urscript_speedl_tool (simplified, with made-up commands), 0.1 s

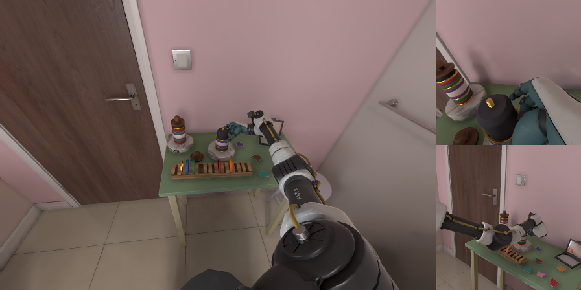R 60 530 690, -79 60 -17, -21 0 98, 56, tips 15 -1 125, 15 95 125, 6 44 69, -10 40 60, -22 40 53. Head -41 38. Camera 650, 3 66 75, 100 -4 0

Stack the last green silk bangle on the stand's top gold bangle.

speedl(in_tool([0.096, -0.003, -0.078, 0.06, -0.33, 0.07]), a=5)
rq_move(106)
set_thumb([0.000, 0.000, 0.000])
set_index([0.000, 0.000, 0.000])
set_middle([0.000, 0.000, 0.015])
set_ring([0.000, 0.000, 0.000])
set_little([0.012, -0.008, 0.035])
set_head([0.00, 0.00])
